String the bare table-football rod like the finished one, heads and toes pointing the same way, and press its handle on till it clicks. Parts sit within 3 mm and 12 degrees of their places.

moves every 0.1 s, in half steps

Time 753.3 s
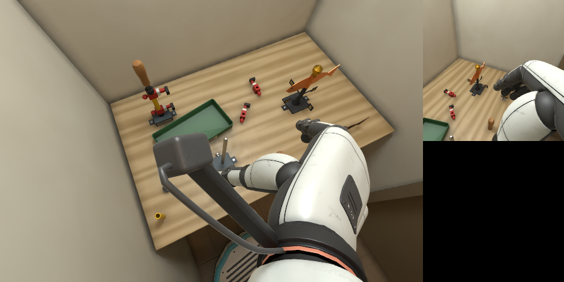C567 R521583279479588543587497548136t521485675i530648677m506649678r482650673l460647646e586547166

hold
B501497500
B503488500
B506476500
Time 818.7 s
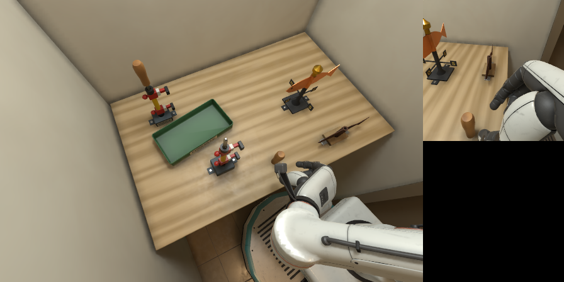C567 R559655292487585551597500525025t521535676i522599678m509562605r486557594l469555585e620544234

hold
R498516510
R495534522
R494550530
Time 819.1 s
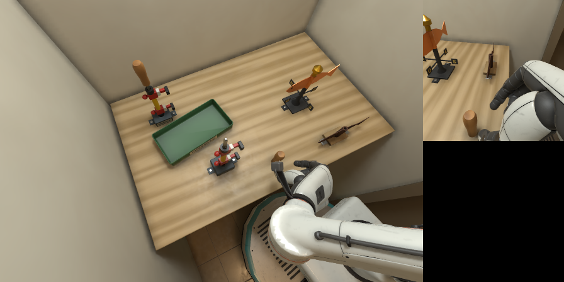C567 R558659294487585551597500525025t521535676i522599678m509562605r486557594l469555585e616544234

R490558533
R491558535
R492548534
R495538526
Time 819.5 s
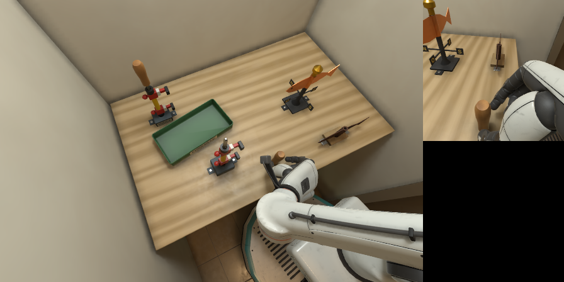C567 R557671301487585551597499525025t521535676i522599678m509562605r486557594l469555585e602544238

R495526517
R498512510
hold
R502498501
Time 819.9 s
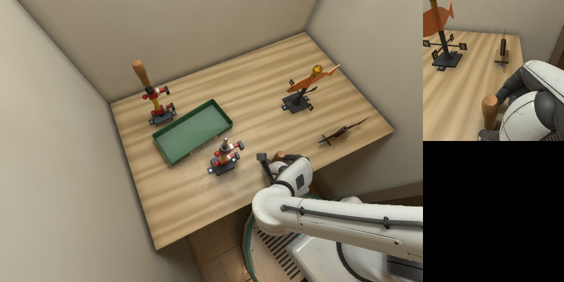C567 R556675304487585551597500525025t521535676i522599678m509562605r486557594l469555585e598545239

hold
Rt500502500i500496500
Rt500504500i500494500
Rt500504500
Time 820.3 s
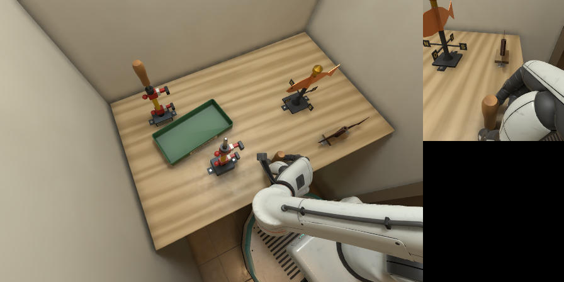C567 R556675304487585551597500525020t522537676i522595678m509562605r486557594l469555585e598545239

Rt500504500i500494500
Rt500503500i500494500
Rt500503500i500494500
Rt500504500i500494499
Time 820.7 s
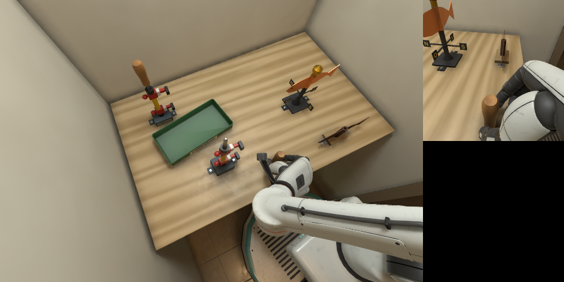C567 R556675304487585551597500525013t522541676i522589679m509562605r486557594l469555585e598545239

Ri500494500
Rt499504500i500494500
Rt499504500
Rt500506499i501493498
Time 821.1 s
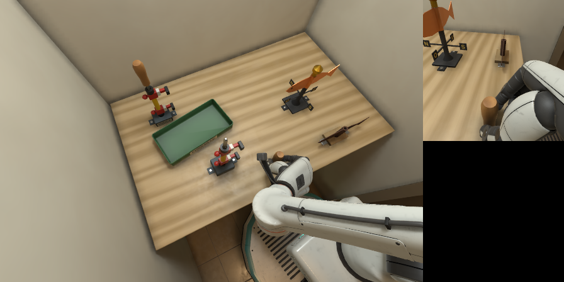C567 R556675304487585551597500525009t521543677i522585679m509562605r486557594l469555585e598545239

Rt503522493i504478491m500500496r500500497l501501497
Rt505536486i507464483m500499495r500500496l501501496
Rt505541482i508461480r500500496
R500494500t505542483i508460481m500500495r500500496l501501496
